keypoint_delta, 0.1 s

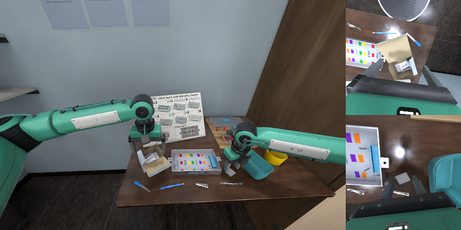R 282 497 351, 0 100 1, 96 -1 27, 50. L -101 378 345, 0 100 0, -100 0 -4, 110. Base. Camera 1298, 0 50 86, 100 0 0

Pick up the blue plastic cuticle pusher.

R499495497508500490491500509 L500500500500500500500500500 B500500500
